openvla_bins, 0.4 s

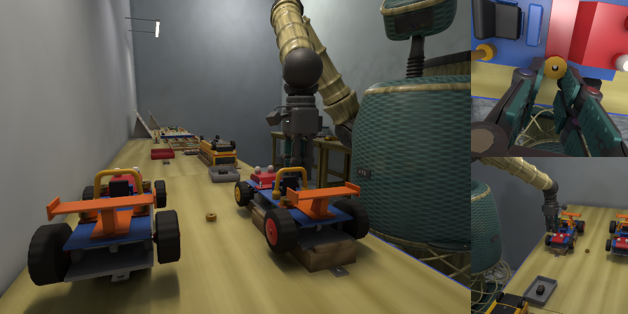R 146 34 600, 0 98 18, -17 -18 97, 22. Camera 246, 0 -98 -18

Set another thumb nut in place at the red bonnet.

128 129 124 127 176 138 25
